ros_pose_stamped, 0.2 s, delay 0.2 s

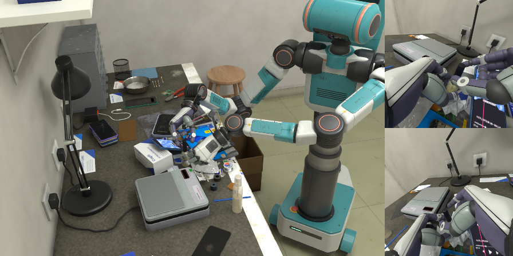R 545 -408 107, 52 61 -60, 77 -64 1, 20, tips 15 20 122, 15 76 123, 7 35 84, -9 32 78, -18 32 69. L 556 -397 45, 9 -76 -64, -99 -12 0, 24, tips 15 -24 122, 24 -63 123, 7 -63 123, -8 -29 67, -16 -31 59. Camera 1482 228 909, -70 -45 -55, -51 86 -5
right_pose: {position: {x: 0.5449, y: -0.4076, z: 0.1068}, orientation: {x: -0.810, y: -0.380, z: -0.407, w: 0.185}}
right_gripper: {position: 0.0201}
right_thumb: {thumb_x: 0.0145, thumb_y: 0.0203, thumb_z: 0.1218}
right_index: {index_x: 0.0152, index_y: 0.0757, index_z: 0.1232}
right_middle: {middle_x: 0.0066, middle_y: 0.0351, middle_z: 0.0837}
right_ring: {ring_x: -0.0088, ring_y: 0.0316, ring_z: 0.0776}
right_little: {little_x: -0.0180, little_y: 0.0322, little_z: 0.0688}
left_pose: {position: {x: 0.5565, y: -0.3968, z: 0.0448}, orientation: {x: 0.678, y: -0.601, z: 0.316, w: 0.281}}
left_gripper: {position: 0.0236}
left_thumb: {thumb_x: 0.0151, thumb_y: -0.0241, thumb_z: 0.1225}
left_index: {index_x: 0.0238, index_y: -0.0627, index_z: 0.1229}
left_middle: {middle_x: 0.0068, middle_y: -0.0626, middle_z: 0.1228}
left_ring: {ring_x: -0.0079, ring_y: -0.0288, ring_z: 0.0670}
left_little: {little_x: -0.0165, little_y: -0.0307, little_z: 0.0587}

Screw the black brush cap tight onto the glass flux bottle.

right_pose: {position: {x: 0.5373, y: -0.4141, z: 0.1361}, orientation: {x: -0.810, y: -0.380, z: -0.407, w: 0.184}}
right_gripper: {position: 0.0217}
right_thumb: {thumb_x: 0.0147, thumb_y: 0.0194, thumb_z: 0.1218}
right_index: {index_x: 0.0151, index_y: 0.0764, index_z: 0.1232}
right_middle: {middle_x: 0.0066, middle_y: 0.0362, middle_z: 0.0867}
right_ring: {ring_x: -0.0088, ring_y: 0.0317, ring_z: 0.0774}
right_little: {little_x: -0.0180, little_y: 0.0321, little_z: 0.0706}
left_pose: {position: {x: 0.5559, y: -0.3971, z: 0.0447}, orientation: {x: 0.678, y: -0.601, z: 0.316, w: 0.281}}
left_gripper: {position: 0.0086}
left_thumb: {thumb_x: 0.0158, thumb_y: -0.0349, thumb_z: 0.1195}
left_index: {index_x: 0.0229, index_y: -0.0576, index_z: 0.1220}
left_middle: {middle_x: 0.0065, middle_y: -0.0584, middle_z: 0.1213}
left_ring: {ring_x: -0.0081, ring_y: -0.0289, ring_z: 0.0652}
left_little: {little_x: -0.0157, little_y: -0.0307, little_z: 0.0595}
